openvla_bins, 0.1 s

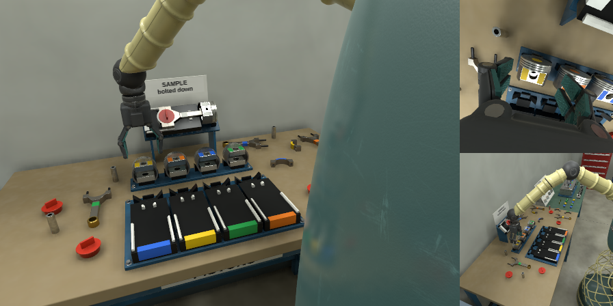R -266 -9 905, 3 91 42, 95 -15 26, 89. Base. Camera 473, -4 -91 -41

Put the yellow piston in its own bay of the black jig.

127 138 131 128 128 128 202 128 128 128
